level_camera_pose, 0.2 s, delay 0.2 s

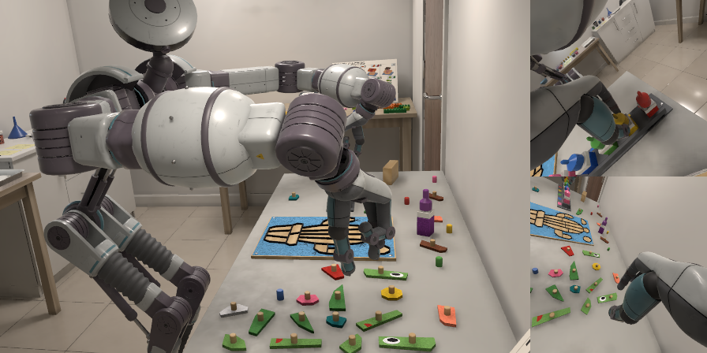R 124 364 732, 0 100 0, 76 0 64, 25, tips 21 26 154, 23 89 155, 9 54 93. L 242 460 1672, -1 100 -1, 90 0 -43, 14, tips 28 -35 153, 23 -82 154, 9 -56 78. Base. Camera 557, -2 29 96, 100 8 0
R531591433500600500576500564025t500500500i500500500m500500500 L560615668499600499590500457014t500500500i500500500m500500500 B500500500

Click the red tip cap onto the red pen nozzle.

Ri501500500 L563603664500600499593500463025t494508500i499493500m500500511
